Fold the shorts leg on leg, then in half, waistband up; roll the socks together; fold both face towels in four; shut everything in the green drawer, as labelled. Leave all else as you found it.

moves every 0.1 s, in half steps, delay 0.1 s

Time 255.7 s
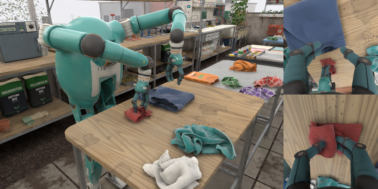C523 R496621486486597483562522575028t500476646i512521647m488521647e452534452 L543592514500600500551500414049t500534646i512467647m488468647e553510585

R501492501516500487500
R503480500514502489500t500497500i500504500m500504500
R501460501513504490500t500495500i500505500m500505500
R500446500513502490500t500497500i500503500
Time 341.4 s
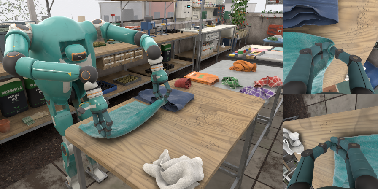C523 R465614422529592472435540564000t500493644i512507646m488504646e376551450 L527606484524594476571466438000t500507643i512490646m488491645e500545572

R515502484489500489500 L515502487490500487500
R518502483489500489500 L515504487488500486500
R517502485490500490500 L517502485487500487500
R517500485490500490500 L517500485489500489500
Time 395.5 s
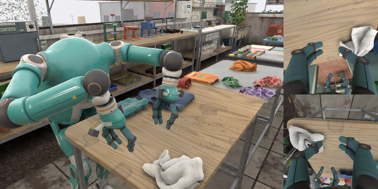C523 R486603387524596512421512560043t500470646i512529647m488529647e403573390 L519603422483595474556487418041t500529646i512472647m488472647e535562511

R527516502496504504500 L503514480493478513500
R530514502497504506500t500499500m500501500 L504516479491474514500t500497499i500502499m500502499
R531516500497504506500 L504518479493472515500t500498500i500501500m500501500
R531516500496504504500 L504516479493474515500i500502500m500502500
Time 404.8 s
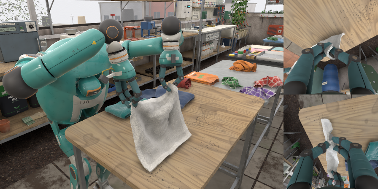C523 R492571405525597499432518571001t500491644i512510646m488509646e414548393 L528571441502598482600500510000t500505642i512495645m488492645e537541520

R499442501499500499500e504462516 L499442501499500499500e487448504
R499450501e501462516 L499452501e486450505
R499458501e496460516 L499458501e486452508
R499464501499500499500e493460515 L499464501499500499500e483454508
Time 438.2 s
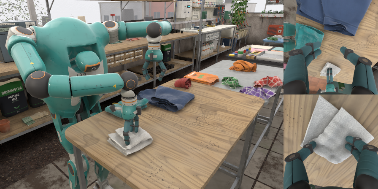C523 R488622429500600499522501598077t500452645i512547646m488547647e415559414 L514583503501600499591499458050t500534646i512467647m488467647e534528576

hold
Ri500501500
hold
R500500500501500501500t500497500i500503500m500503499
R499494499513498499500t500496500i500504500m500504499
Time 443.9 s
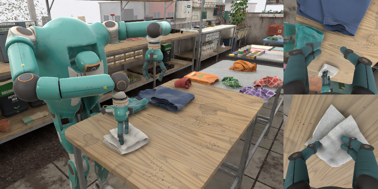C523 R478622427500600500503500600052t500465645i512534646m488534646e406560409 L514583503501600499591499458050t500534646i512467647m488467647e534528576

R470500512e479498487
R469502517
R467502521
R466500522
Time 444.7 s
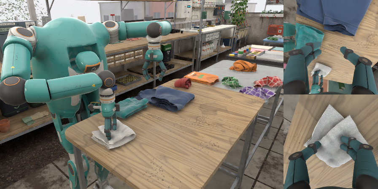C523 R464622437501600500503500600051t500465645i512533646m488532646e397562405 L514583503501600499591499458050t500534646i512467647m488467647e534528576

R461502532
R464502532
R466500531
R466502531
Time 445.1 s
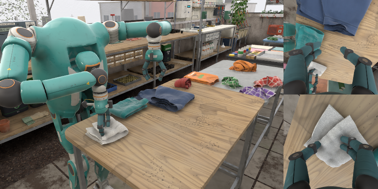C523 R456622444500600500503500600051t500465645i512533646m488532646e393564405 L514583503501600500591499458050t500534646i512467647m488467647e534529576

R467502529
R469502528
R473502527
R476500524
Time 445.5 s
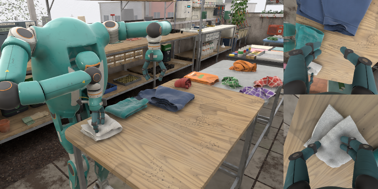C523 R449622451500600500503500600050t500465645i512533646m488532646e390565405 L514583503501600500591499458050t500534646i512467647m488467647e534529576

R477500522
R480502520
R483502517
R484500515
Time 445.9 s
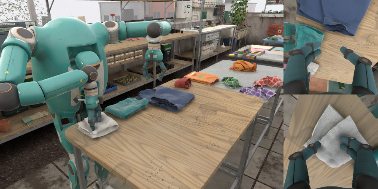C523 R444622455500600500503500600050t500465645i512533646m488532646e389567405 L514583503501600500591499458050t500534646i512467647m488467647e534529576

R486500514
R489502511
R490502510
R491500508
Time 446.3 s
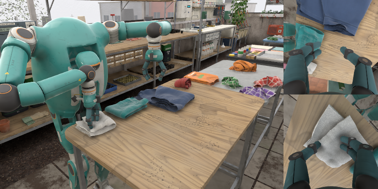C523 R442622457500600500503500600050t500465645i512533646m488532646e389568406 L514583503501600500591499458050t500534646i512467647m488467647e534529576

hold
hold
hold
R500488500
R500472500
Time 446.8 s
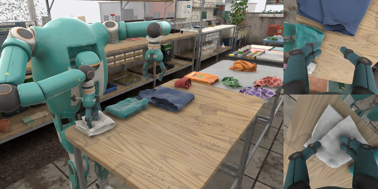C523 R441622458500600500503500600050t500465645i512533646m488532646e389567405 L514583503501600500591499458050t500534646i512467647m488467647e534529576

R500456500
R499446499500502500500
R497436494500508500500t500498500i500503500m500503500e510456487
R493432487500512500500t500497500m500504500e504434479
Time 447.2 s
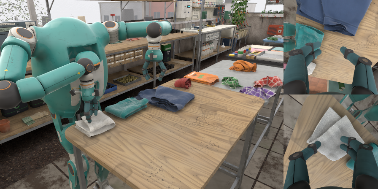C523 R441611458500600500504500600050t500465645i512533646m488532646e391561403 L514583503501600500591499458050t500534646i512467647m488467647e534528576

R486432472500516500500t500493500i500507500m500508500e483430474
R479436456500520500500t500496500i500504500m500505500
R475446449500518500500
R475460449500516500500t500501500m500500501
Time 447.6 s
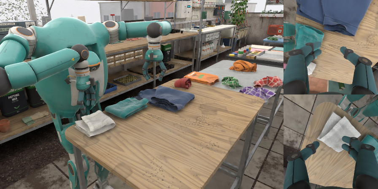C523 R438597451501600500517500599061t500460645i512538646m488539646e384547398 L514583503501600499591499458050t500534646i512467647m488467647e534528576

R481474457500512503500m500499500
R485482467500508503500m500499500
R493490482
hold
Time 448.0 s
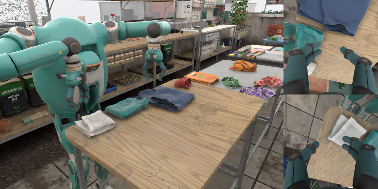C523 R433591442500600500525500597060t500461645i512538646m488538646e376543397 L514583503501600500591499458050t500534646i512467647m488467647e534528576

hold
R500500500
B496501500
B488504500
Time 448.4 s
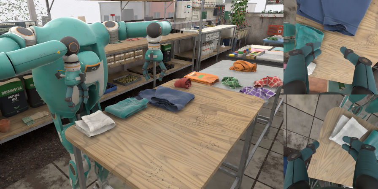C523 R433591442500600500525500597060t500461645i512538646m488538646e376543397 L514583503501600500591499458050t500534646i512467647m488467647e534528576

B479507500
B471509500
B464511500
B458513501
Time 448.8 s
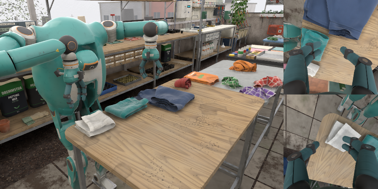C523 R427591453500600500525500597060t500461645i512538646m488538646e370543408 L508583514501600500591499458050t500534646i512467647m488467647e528528587

B451515501
B446517500
B441518500
B438519501
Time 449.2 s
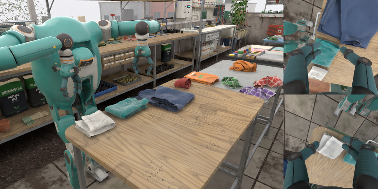C523 R416591475500600500525500597060t500461645i512538646m488538646e358543429 L497583536501600500591499458050t500534646i512467647m488467647e516528609

B436520501
B434521500
B435521500
B435520500
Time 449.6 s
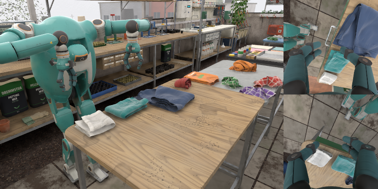C523 R402591502500600500525500597060t500461645i512538646m488538646e344543456 L482583563501600500591499459050t500534646i512467647m488467647e502528636

B437519501
B440518501
B444518500
B449516500
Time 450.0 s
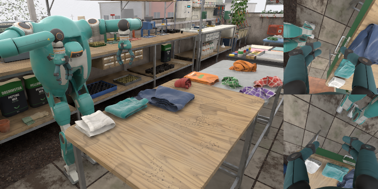C523 R388591526500600500524500597060t500461645i512538646m488538646e331543481 L469583588501600499591499459050t500534646i512467647m488467647e488528660

B455514501
B461512501
B469510500
B476507500
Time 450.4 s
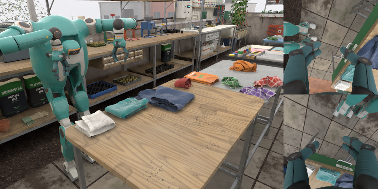C523 R379591543500600499524501597060t500461645i512538646m488538646e322543497 L460583604501600499591499459050t500534646i512467647m488467647e479528677

B484505500
B492503500
hold
hold
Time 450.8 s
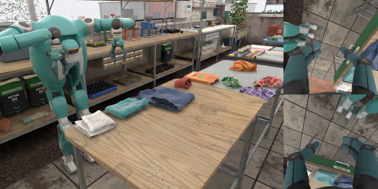C523 R377591547500600499524501597060t500461645i512538646m488538646e320543501 L458583608501600499591499459050t500534646i512467647m488467647e477528681

hold
hold
hold
hold
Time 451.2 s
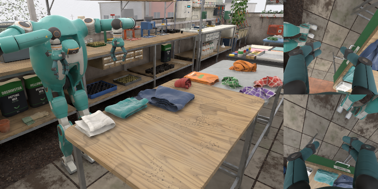C523 R377591547500600500524500597060t500461645i512538646m488538646e320543501 L458583608501600499591499459050t500534646i512467647m488467647e477528681

hold
L500506494497502497500
L500512492497502494500t500499500i500501500m500501500
L500516489497502491500
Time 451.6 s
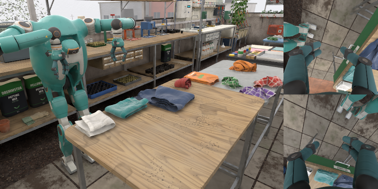C523 R377591547500600500524500597060t500461645i512538646m488538646e320543501 L458585607503600498591497458050t500534646i512467647m488467647e477529680

L502518484496504490500
L502522482493506487500i500501500
L502526479492506486500t500499500m500501500
L502532476492506486500t500496499i500503499m500504499
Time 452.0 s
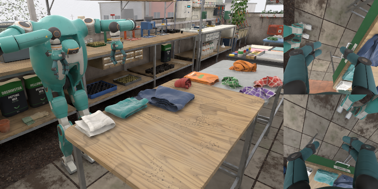C523 R377591547500600500524500597060t500461645i512538646m488538646e320543501 L459589603512599493588487455048t500533646i512468647m488468647e478532677

L503538472489506483500t500498500i500502500m500502500
L505544465489508480500t500496499i500504499m500503499
L506548461489510477500t500499500i500502500m500501500
L506554458486510474500t500496500i500503500m500503500
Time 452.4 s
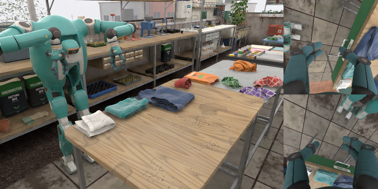C523 R377591547500600500524500597060t500461645i512538646m488538646e320543501 L460599595525596484582471452042t500530645i512471646m488471646e478539672

L506558455485510473500t500499501i500501501m500501501
L508562453485510476500t500496500i500503500m500503500
L511564451485510476500t500501500i500500501m500500501
L512566449485510476500t500501500i500501500m500501500
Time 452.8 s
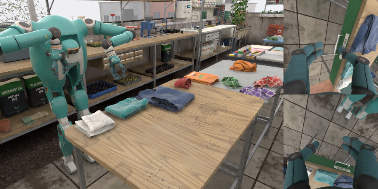C523 R377591547500600500524500597060t500461645i512538646m488538646e320543501 L462612584540587472572451450037t500527645i512473647m488473647e476551665

L512566446483508477500t500501500e485552470
L512564449483508480500
L512560452486508483500m500501500
L511548462489506486500t500496499i500503499m500504499e489518469
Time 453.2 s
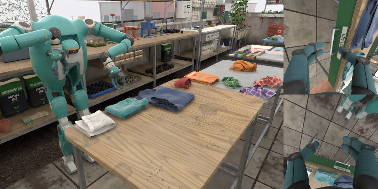C523 R377591547500600500524500597060t500461645i512538646m488538646e320543501 L464626572551576460560435453038t500528645i512473647m488473647e473563659

L505534470490504490500t500500501i500501500m500501500e505462442
L503526472492504491500t500499500e507416410
L503528472493502493500e495400383
L506530472493502493500e471402367
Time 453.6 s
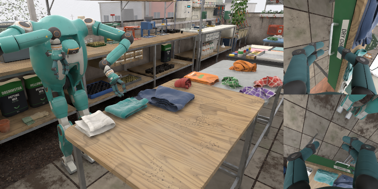C523 R377591547500600499524501597060t500461645i512538646m488538646e320543501 L465633566555569453554428456036t500527645i512474647m488475647e473549640

L509534478494502491500e451422369
L512526478494502491500e444450393
L509526480496502493500i500501500m500501500e445476417
L507524482496502496500e452494435
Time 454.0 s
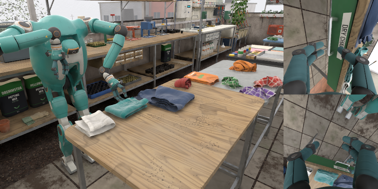C523 R377591547500600500524500597060t500461645i512538646m488538646e320543501 L467639561558564449548423458035t500526645i512474647m488475647e461537617

L505518485496502496500e460500453
L502510493e479502476
hold
L499502501
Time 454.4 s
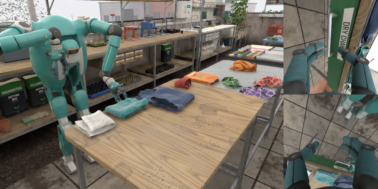C523 R377591547500600500524500597060t500461645i512538646m488538646e320543501 L468642559559562448546421459034t500526645i512475647m488475647e456537610

hold
L500502500t500499500
L503506497
L507510493i500501500m500501500
L512512489
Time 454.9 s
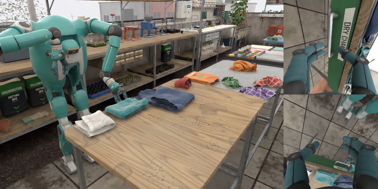C523 R377591547500600500524500597060t500461645i512538646m488538646e320543501 L469643558559562448546421459034t500526645i512475647m488475647e456538610

L516518488
L519522485t500496499i500503499m500503499e492520497
L520526483t500499500i500501500m500501500e489522494
L523526481t500495499i500505499m500505499
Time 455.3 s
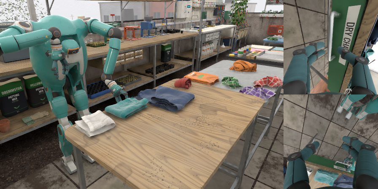C523 R377591547500600499524501597060t500461645i512538646m488538646e320543501 L473647554559561448546421459029t500524645i512477646m488477646e455542610

L520528483t500501500i500499500m500499500
L519520485t500495499i500504499m500504499
L516516488t500501500i500500501m500500501
L510512490t500496499i500504499m500504499
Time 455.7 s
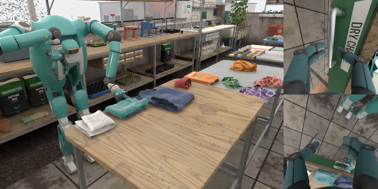C523 R377591547500600500524500597060t500461645i512538646m488538646e320543501 L477653551559562448546421459025t500521644i512479646m488480646e454548610

L506510494t500502501i500499501m500498501
L503506497
hold
Lm500499500
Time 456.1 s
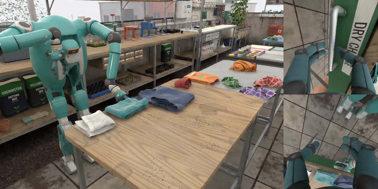C523 R377591547500600500524500597060t500461645i512538646m488538646e320543501 L478654550559562448546421459027t500523645i512479647m488478647e453550610

Lt500496500i500505500m500505500
hold
Lt500496500i500505500m500505500
Lt500496500i500505500m500505500
Lt500496500i500505500m500505500
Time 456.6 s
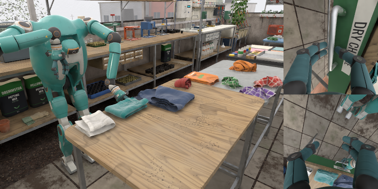C523 R377591547500600500524500597060t500461645i512538646m488538646e320543501 L478654550559562448546421459017t500518645i512484647m488484647e453549610

Lt500496500i500505500m500505500
Lt500496500i500505500m500505500
Lt500498500i500505500m500505500
Lt500501500i500506500m500506500
Lt500494498i500505498m500505498
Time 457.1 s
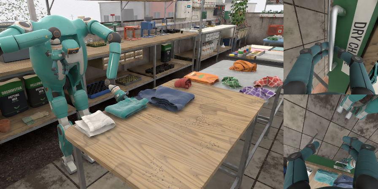C523 R377591547500600500524500597060t500461645i512538646m488538646e320543501 L478654550559562448546421459009t500516646i512490648m488490648e453549610

Lt500484493i500511494m500511494
Lt500475487i500517491m500516491
Lt500476487i500518491m500518491
Li500519491m500518491
Lt500479489m500519491
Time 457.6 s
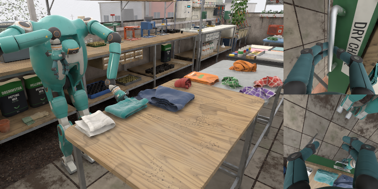C523 R378591546500600500524500597060t500461645i512538646m488538646e320543501 L479654550559562448546421459002t500510644i512491646m488491646e453550610

hold
Li500518491
L493498507
L487498510
L481498515e497492494
L476500521501500501500e496490493
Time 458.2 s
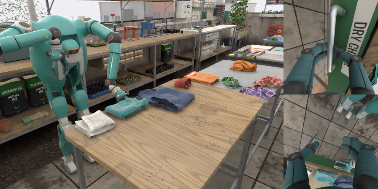C523 R378591546500600500524500597060t500461645i512538646m488538646e320543501 L479654550559561448546421460001t500510644i512492646m488492646e453550610

L467500526e497488494
L461498532e499488496
L460498533503500503500e497488494
L460498533e497488494
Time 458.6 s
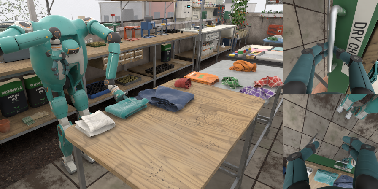C523 R378591546500600500524500597060t500461645i512538646m488538646e320543501 L475654553559561448546421459001t500510644i512493646m488492646e452548609

L458500535e497488494
L455500537503500503500e497490494
L453498537e497490494
L453500537e497492494
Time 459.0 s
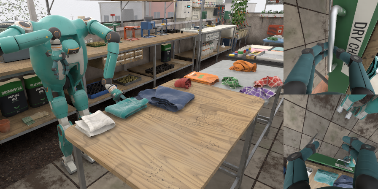C523 R378591546500600500524500597060t500461645i512538646m488538646e320543501 L470654557559562448547422459001t500511644i512493646m488493646e451547608

L451500539501502504500e496492493
L450500540503502506500e494492494
L450500540e496496496
L450500540503500503500e496500496
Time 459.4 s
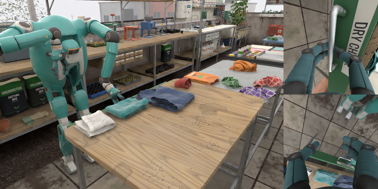C523 R378591546500600500524500597060t500461645i512538646m488538646e320543501 L464654563558563448547422458001t500511644i512493646m488493646e451546607

L448500541e496500496
L447500543504500504500e494500497
L445500544e494502497
L445500544e494506497
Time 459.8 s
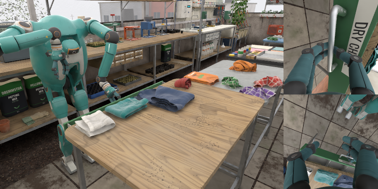C523 R378591546500600500524500597060t500461645i512538646m488538646e320543501 L458654569558564449548423458001t500511644i512493646m488493646e450547606

L445500544504500504500e496506496
L445500544e493508496
L445500544503502506500e493510496
L445500544e492512497
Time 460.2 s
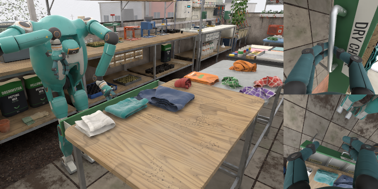C523 R378591546500600500524500597060t500461645i512538646m488538646e320543501 L451654575557565450549424457001t500511644i512493646m488493646e449548606

L444500546504500504500
L444500546504500504500
L445500544
L445500544504500504500
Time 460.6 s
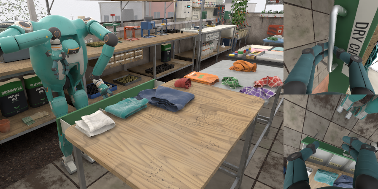C523 R378591546500600500524500597060t500461645i512538646m488538646e320543501 L443654581557566450549425457000t500511644i512493646m488493646e448551606

L445500544
L445500544504502504500
L447500543503502506500
L448500541503500506500
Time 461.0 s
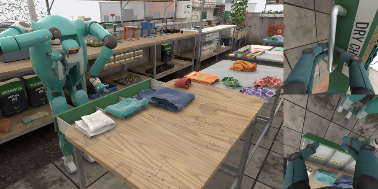C523 R378591546500600500524500597060t500461645i512538646m488538646e320543501 L436654588556567451550425456000t500511644i512494646m488494646e446555606

L448500541504500504500
L448500541
L450500540
L453500540504500504500
